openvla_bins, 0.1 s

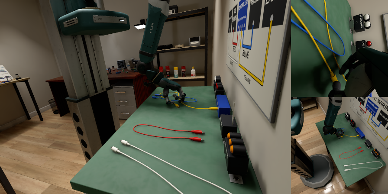R 149 35 703, 23 95 -19, 96 -20 20, 10, tips 18 29 106, 17 65 108, 7 43 74. Base. Camera 298, -12 -94 -33

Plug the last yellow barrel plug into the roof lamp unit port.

129 132 129 128 128 128 14 128 130 128 128 126 128 128 128 128 128 128 128
